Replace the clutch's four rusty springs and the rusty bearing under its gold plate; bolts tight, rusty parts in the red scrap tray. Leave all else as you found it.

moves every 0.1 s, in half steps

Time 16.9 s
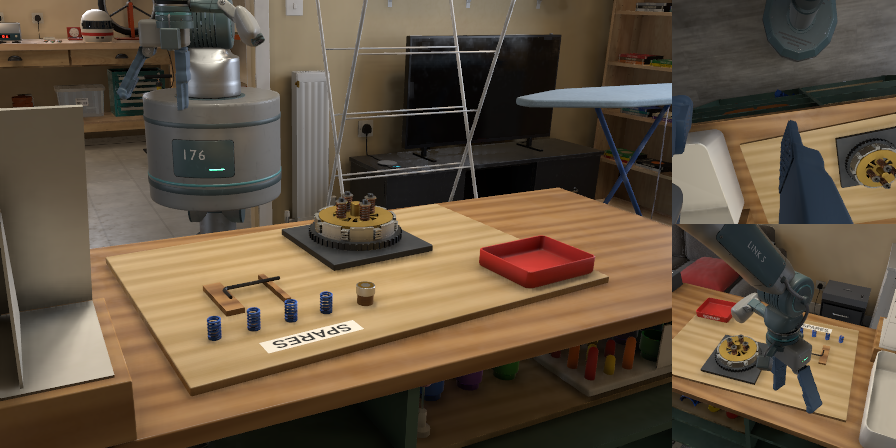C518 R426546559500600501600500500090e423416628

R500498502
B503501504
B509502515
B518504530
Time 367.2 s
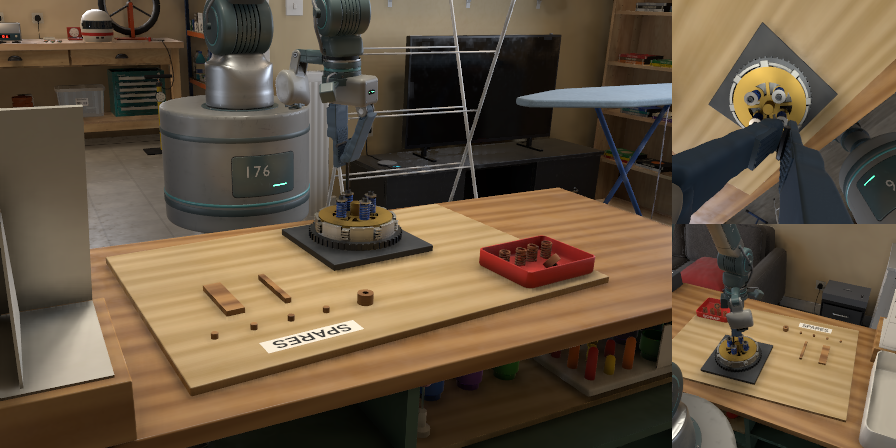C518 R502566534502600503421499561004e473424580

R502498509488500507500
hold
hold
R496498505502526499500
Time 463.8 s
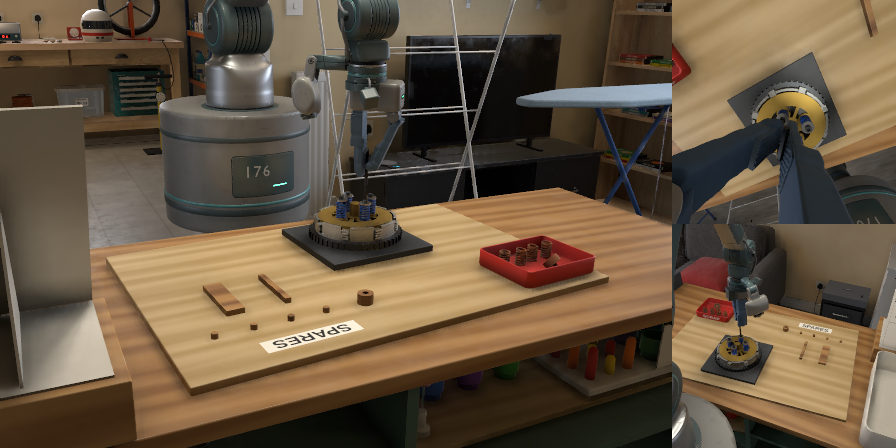C518 R511568522501600504404500528003e478430573

R499500502
hold
hold
R499500502500528500500
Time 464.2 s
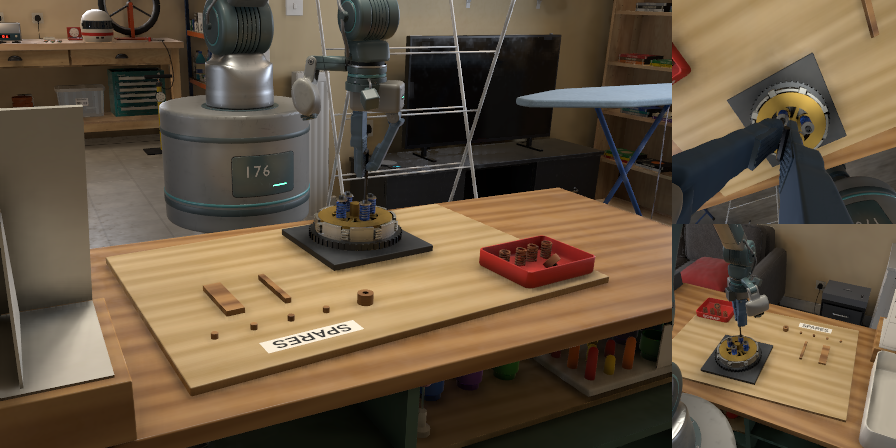C518 R511568522501600504404500527003e478430573

R497500503500558500500
R495500504499584498500
R496500505499600498500
R496500505500606500500
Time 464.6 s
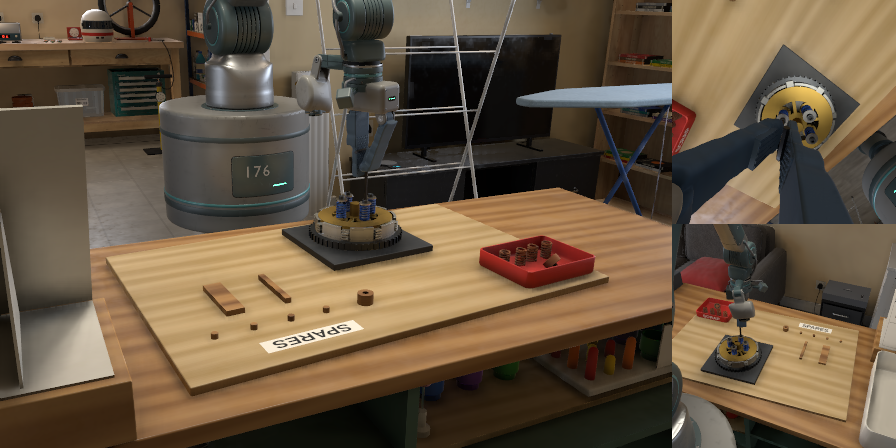C518 R510568523503600503434500575003e477430574

R498500506500608500500
R498500508500608500500
R499500508500608500500
R501500506500610498500
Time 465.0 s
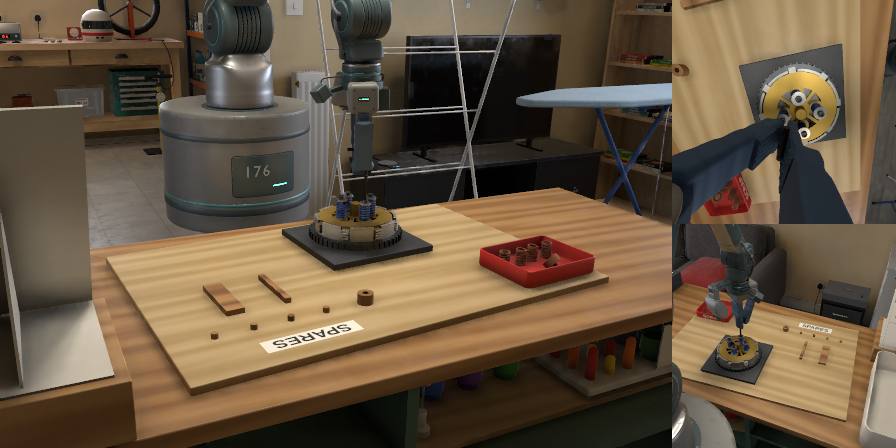C518 R510568524503600500508500600003e477428575

R502500506500610498500
R504500505499610498500
R505500504499608498500
R505500503499608498500
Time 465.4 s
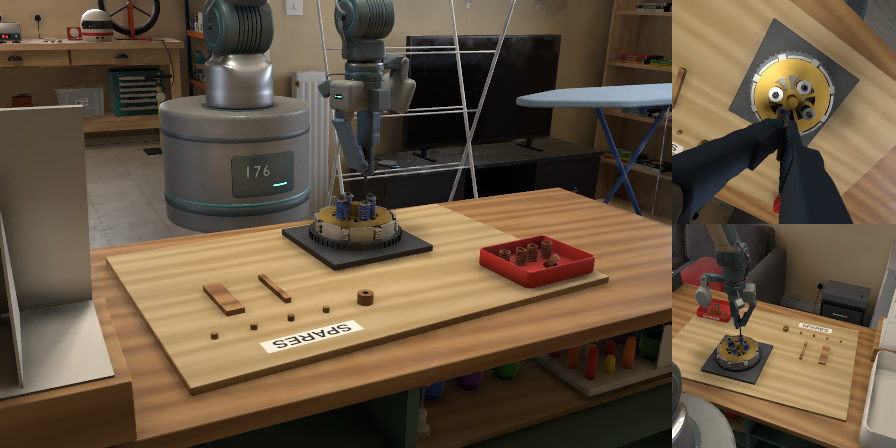C518 R511568525502600498578500562003e478428577

R506500502498608499500
R506498501499608497500
R504498499499608498500
R504498498498608498500
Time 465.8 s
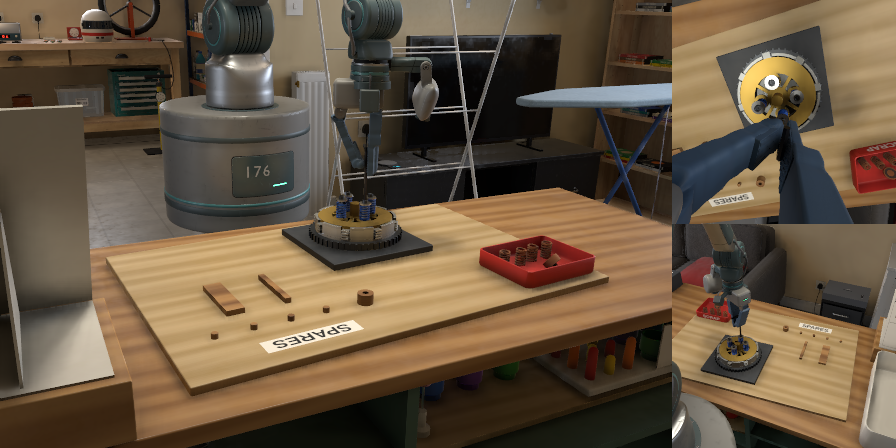C518 R512568525499600497599501485003e479429577

R504498497498608498500
R503498497497608499500
R502498496497608499500
R502498496499606499500
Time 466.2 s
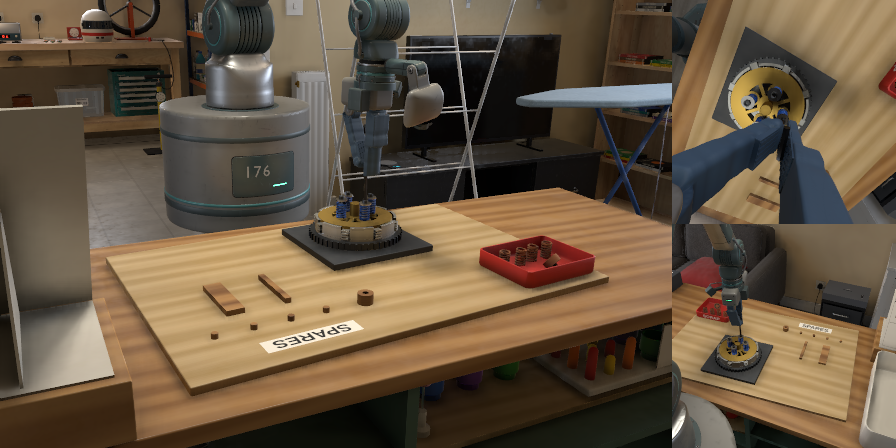C518 R513568524497600498557501418003e481430576

R499498494498606499500
R498498495498606499500
R497498495498608500500
R496498496498608500500
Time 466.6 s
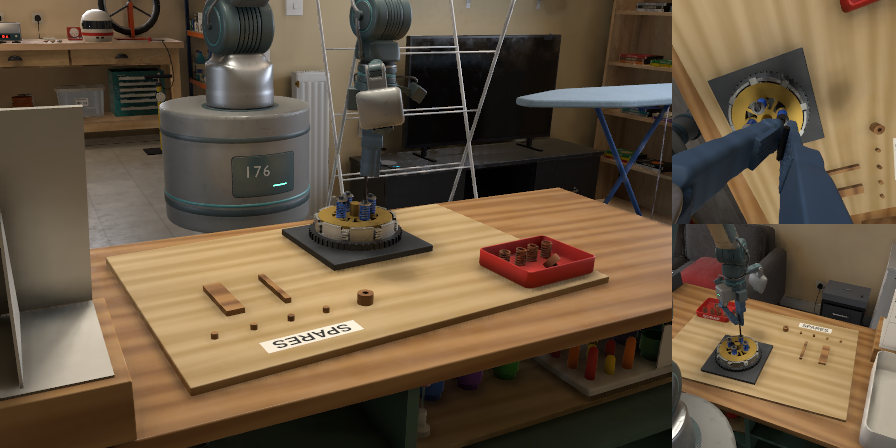C518 R513568523497600501480501402003e481431574

R495498497498604500500
R495498498498584501500
R496498498500558500500
R497490500500524500500
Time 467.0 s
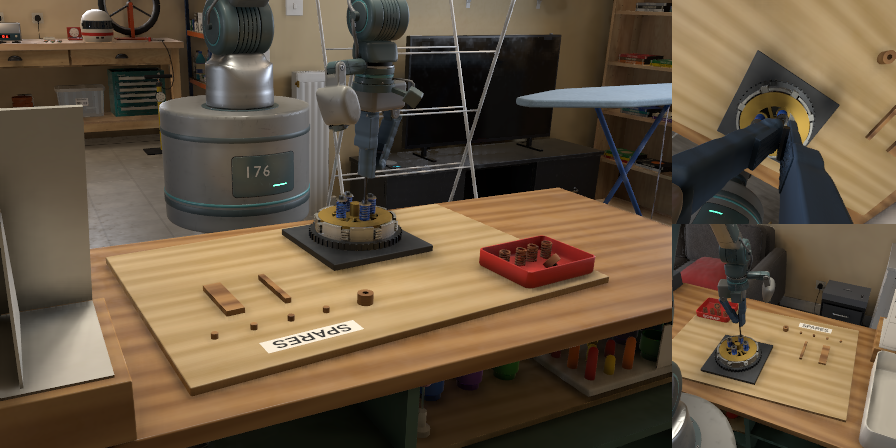C518 R513568522498600503426500433003e480431573

R499484501499490501500
R502486504499446502500
R502494507500412500500
R502498506500396500500
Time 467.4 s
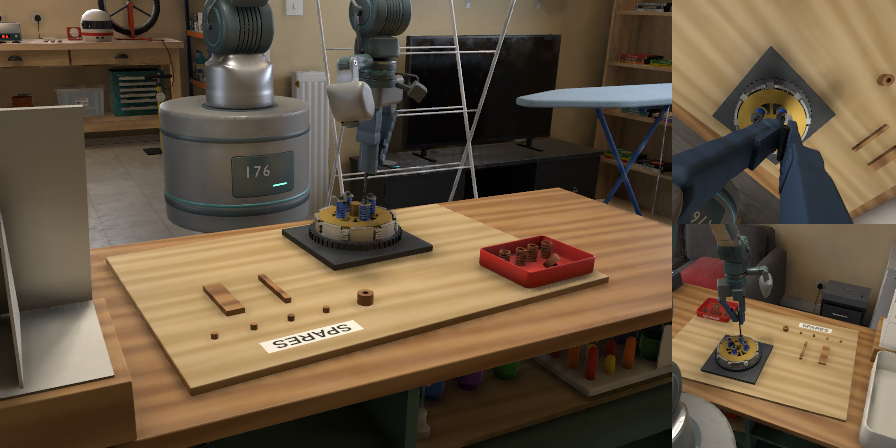C518 R513566523496600502453500412003e480430575

R501498506500392500500
R500498508500390500500
R499496508500390500500
R497496508500388500500
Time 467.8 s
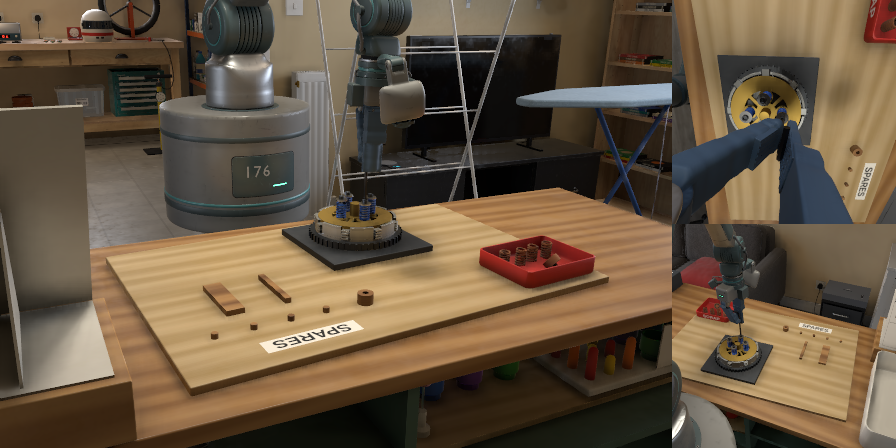C518 R513566524496600498534500406003e480429577

R495498507500388500500
R494498506500388500500
R494498506501390501500
R493498504501390502500
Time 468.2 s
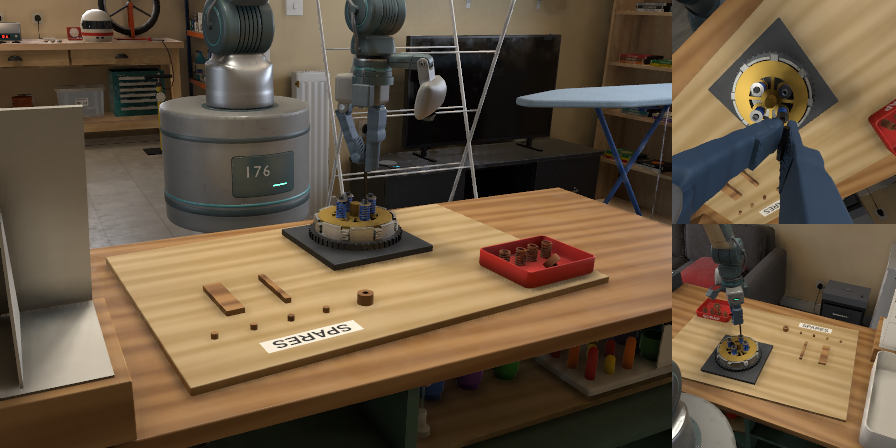C518 R513566525498600496593500463003e479428578

R493498503502390499500
R492496501502390500500
R492498500500388500500
R494498500500388502500
